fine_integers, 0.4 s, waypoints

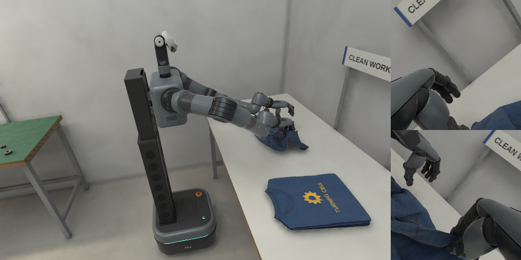R 652 -219 936, 32 9 -94, 91 25 33, 0, tips 15 36 124, 24 49 124, 6 49 125, -13 46 120. L 746 -35 932, 41 -2 -91, -91 6 -41, 52, tips 16 -11 123, 27 -80 125, 6 -80 124, -15 -79 121. Base. Camera 78 -1249 1655, 7 86 -51, 98 -14 -11
65196,-21923,93634,17675,23180,3927,0,1549,3553,12442,2365,4914,12444,560,4861,12522,-1252,4626,11991,74568,-3490,93202,-19283,20557,-4374,5190,1624,-1134,12312,2654,-7977,12462,560,-7971,12405,-1548,-7929,12086,0,0,0

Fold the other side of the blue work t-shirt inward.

65205,-21902,93652,17645,23198,3937,0,1887,5780,11634,2277,3753,11995,560,4186,12159,-1281,4596,11977,74460,-3779,93556,-19293,20570,-4351,5194,1695,-1200,12316,2637,-8066,12459,560,-8078,12407,-1570,-8024,12072,-2,0,0
